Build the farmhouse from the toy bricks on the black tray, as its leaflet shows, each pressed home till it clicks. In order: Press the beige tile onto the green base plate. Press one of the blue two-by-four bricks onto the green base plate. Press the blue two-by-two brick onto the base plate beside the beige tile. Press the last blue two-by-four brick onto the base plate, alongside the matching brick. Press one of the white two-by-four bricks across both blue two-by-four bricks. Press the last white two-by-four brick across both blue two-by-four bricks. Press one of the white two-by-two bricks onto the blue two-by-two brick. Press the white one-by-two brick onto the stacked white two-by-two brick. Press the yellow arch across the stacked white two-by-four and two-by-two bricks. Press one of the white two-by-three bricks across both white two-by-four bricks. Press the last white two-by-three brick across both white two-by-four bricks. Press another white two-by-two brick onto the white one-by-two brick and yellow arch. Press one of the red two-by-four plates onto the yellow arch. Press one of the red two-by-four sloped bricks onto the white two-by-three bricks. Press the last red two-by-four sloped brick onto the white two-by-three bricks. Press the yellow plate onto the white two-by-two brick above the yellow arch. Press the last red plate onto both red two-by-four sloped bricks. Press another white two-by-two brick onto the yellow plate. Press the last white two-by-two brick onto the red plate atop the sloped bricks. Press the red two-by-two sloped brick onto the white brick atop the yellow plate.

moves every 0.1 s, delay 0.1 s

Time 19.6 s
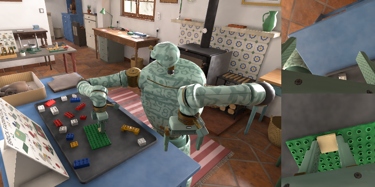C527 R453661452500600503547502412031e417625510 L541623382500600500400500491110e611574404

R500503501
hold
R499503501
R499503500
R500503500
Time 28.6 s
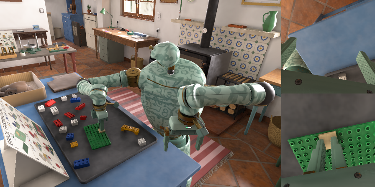C527 R453659452501600502547502412012e416624511 L541623382500600500400500491110e611574404

R500506500
R500507501
R501508501
R500511501
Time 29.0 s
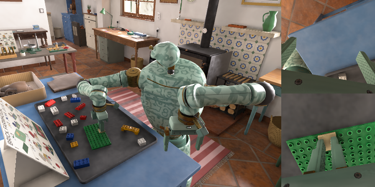C527 R453660452501600502547501412012e417625511 L541623382500600500400500491110e611574404

R500512501501500500500
R500512501
hold
R500510501
R500505501
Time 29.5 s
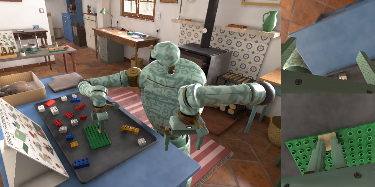C527 R453661452500600502547501412012e417626511 L542623382500600500400500491110e611574404

R500503501
hold
hold
R500503501
